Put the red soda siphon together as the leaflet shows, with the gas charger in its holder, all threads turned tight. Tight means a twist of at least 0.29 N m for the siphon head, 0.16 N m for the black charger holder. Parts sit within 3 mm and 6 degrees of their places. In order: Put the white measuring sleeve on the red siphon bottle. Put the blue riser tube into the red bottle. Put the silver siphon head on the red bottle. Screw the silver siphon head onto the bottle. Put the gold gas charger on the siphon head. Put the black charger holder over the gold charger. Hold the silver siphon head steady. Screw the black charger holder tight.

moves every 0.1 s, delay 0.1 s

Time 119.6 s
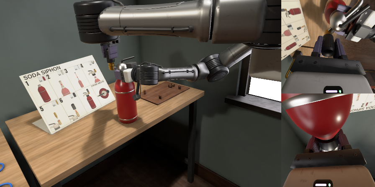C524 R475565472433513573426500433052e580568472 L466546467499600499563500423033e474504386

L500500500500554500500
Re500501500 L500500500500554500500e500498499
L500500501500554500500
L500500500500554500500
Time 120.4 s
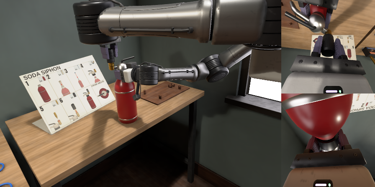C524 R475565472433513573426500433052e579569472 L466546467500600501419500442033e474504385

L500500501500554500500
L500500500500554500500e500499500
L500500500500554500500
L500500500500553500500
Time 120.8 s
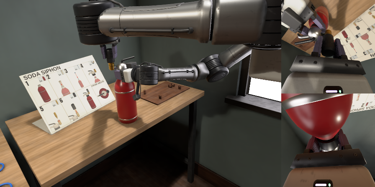C524 R475565472434513574426500433052e579568472 L466546467500600501402500520033e474504386

Re500501500 L500500500500553500500e500499501
L500500501500554500500
L500500500500554500500
L500500500500554500500
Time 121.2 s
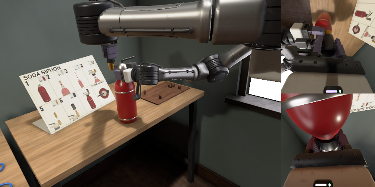C524 R475565472434513574426500433052e579569472 L466546467501600500447500585033e474504386

Re500500500 L500500500500554500500e500498500
L500500500500554500500
L500500500500554500500
L500500500500555500500
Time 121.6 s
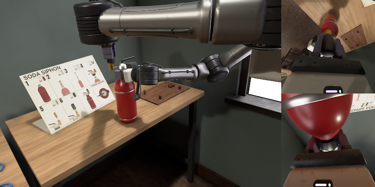C524 R475565472434513574426500433052e579569472 L466546467501600500525500597033e474504386

Re499500500 L500500500500554500500e500498500
L500500500500552500500
L500500500500545500500
L500500500500535500511
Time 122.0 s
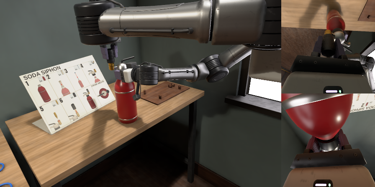C524 R475565472434513574426500433052e579569472 L466546467500600499587500550033e474504386

L500500500500521500500
L500499500500510500500
hold
hold
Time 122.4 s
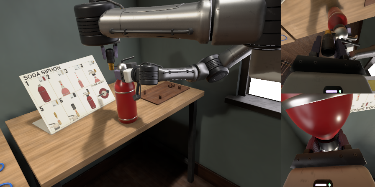C524 R475565472434513574426500433052e579569472 L466546467500600499597500524043e474505386

hold
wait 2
L500501501500487500500
L500500501500473500500e500498500
Re500499502 L500500500500461500500
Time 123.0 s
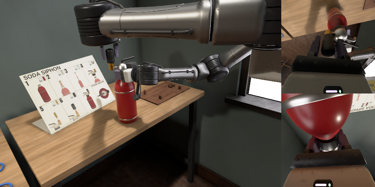C524 R475565472433513573426500433052e579569472 L466546467500600499593500537044e475505386

L500500500500451500500e500497499
L500501500500447500500
L500498500500446500500
L500500500500446500500
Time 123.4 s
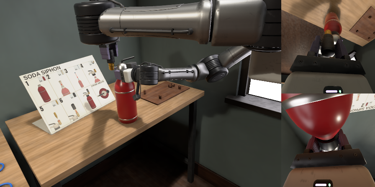C524 R475565472433513573426500433052e579569472 L466546467501600500544500590044e474504386

L500500501500446500500e500499500
L500500500500447500500
L500500500500447500500
L500500500500446500500e500498500
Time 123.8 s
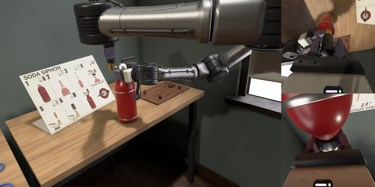C524 R475565472433513573426500433052e579568472 L466546467501600500465500594044e474504386

Re500499500 L500500501500446500500
L500499500500446500500
L501500500500446500500
L500502500500447500500
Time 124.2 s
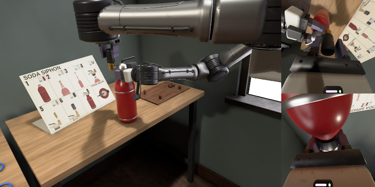C524 R475565472433513573426500433052e579568472 L466546467500600501408500538044e474503386

L500500501500447500500
L500499500500446500500
L500500500500446500500
L500500500500446500500e500499499
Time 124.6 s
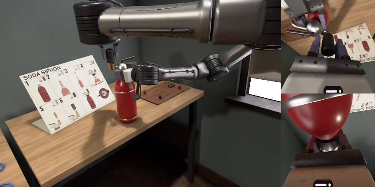C524 R475565472433513573426500433052e579568472 L466546467499600501409500459044e474504386

L500500500500446500500
L500500500500446500500
Re500501500 L500501500500446500500e500499500
L500500500500447500500
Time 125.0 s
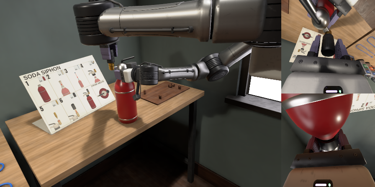C524 R475565472433513573426500433052e579567472 L466546467499600500468500405044e474505386

L500499500500447500500
Re500501500 L500500500500446500500e500499500
L500500500501446500500
L500500500501446500500
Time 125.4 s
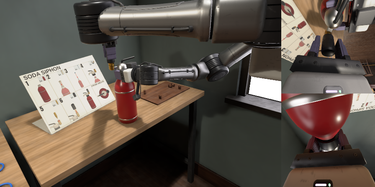C524 R475565472433513573426500433052e579568472 L466546467499600499547500412044e474504386

Re500501500 L500500500500448500500e500498501
L500500501500456500500
L500499501500465500483
L500500500500479500500
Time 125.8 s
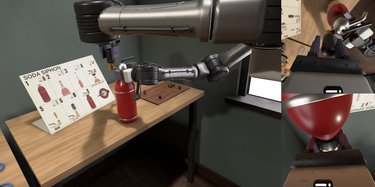C524 R475565472433513573426500433052e579568472 L466546467500600500593500464044e474504386

L500500500500491500500
L500500500500497500500
L500500500500499500500
hold
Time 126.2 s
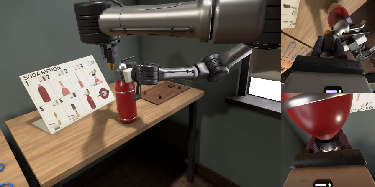C524 R475565472433513573426500433052e579568472 L466546467500600499598500478033e474504386

hold
L500500500500500500490
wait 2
L500500500500513500500
L500500500500527500500
L500500500500540500500e500497500
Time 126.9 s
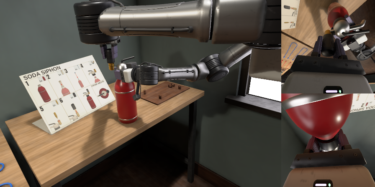C524 R475565472433513573426500433052e579568472 L466546467500600499596500471033e474504386

L499500500500548500500
L499500500500553500500
L500500500500553500500
L499500500500554500500e500498501
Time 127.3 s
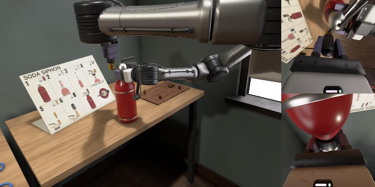C524 R475565472433513573426500433052e579569472 L466546467500600500555500417033e474504386

L499500500500554500500
L500500500500553500500
L500500501500554500500
L499500501500554500500e500500499
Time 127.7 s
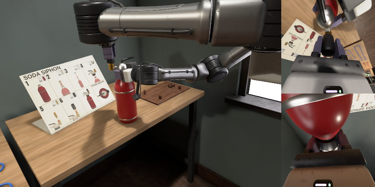C524 R475565472433513573426500433052e579569472 L466546467500600500477500403033e474504386

L500500501500553500500
L500500500500553500500
L500500500500554500500e500499499
L500500500500554500500
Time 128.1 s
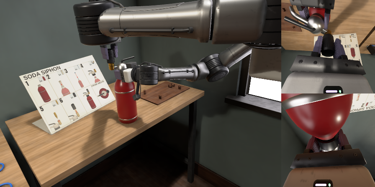C524 R475565472434513574426500433052e579568472 L466547467500600500414500450033e474505386

L500500501500554500500
L500500501500554500500
Re499500500 L500500501500554500500e500498500
L500500500500553500500
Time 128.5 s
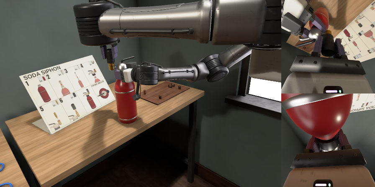C524 R475565472434513574426500433052e579568472 L466547467500600500404500529033e474505386

L500500500500553500500
L500500500500554500500
L500500500500554500500e500499500
L500500500500554500500
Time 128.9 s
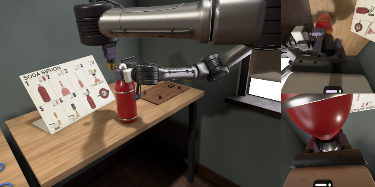C524 R475565472434513574426500433052e579568472 L466547467501600500455500589033e474505386

L500500500500553500500
L500500500500545500500
Re500501500 L500500500500535500500e500497500
L500500500500526500500
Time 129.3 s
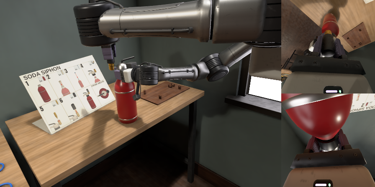C524 R475565472434513574426500433052e580568472 L466547467501600500529500596033e474505386

L500500500500519500500
L500500500500513500500
L500500500500510500500
L500500500500508500500
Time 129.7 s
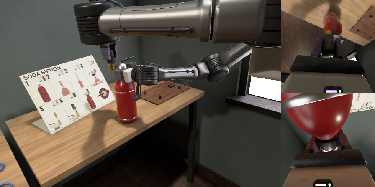C524 R475565472434513574426500433052e579568472 L466547467500600500556500583033e474505386

L500499500500506500500
L500499500500504500500
L500500500500503500500
hold
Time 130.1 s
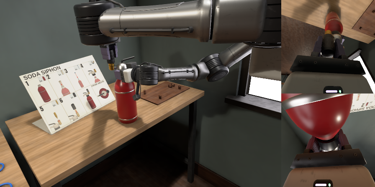C524 R475565472434513574426500433052e579568471 L466547467500600500563500578033e474505386

L500499500500502500500
L500499500500503500500
hold
L500499500500502500500
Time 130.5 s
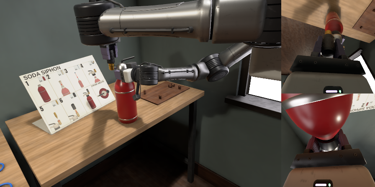C524 R475565472434513574426500433052e579568471 L466547467500600499565500576033e474505386

L500499500500503500500
hold
L500500500500502500500
L500500500500503500500
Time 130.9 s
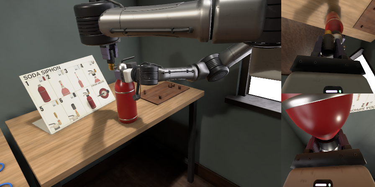C524 R475565472434513574426500433052e579568471 L466547467500600499566500575033e474505386

hold
L500499500500502500500
L500499500500503500500
hold
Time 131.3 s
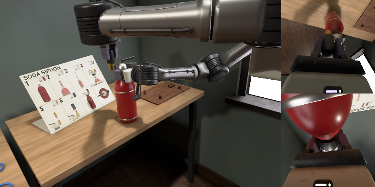C524 R475565472434513574426500433052e579568471 L466547467500600499568500574033e474505386

L500499500500502500500
L500499500500503500500
L500499500500503500500
L500499500500504500500
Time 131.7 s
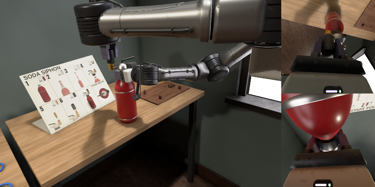C524 R475565472434513574425500433052e579568471 L466547467500600499570500572033e474505386

L500500500500505500500
L500500500500506500500
L500500500500506500500
L500500500500505500500
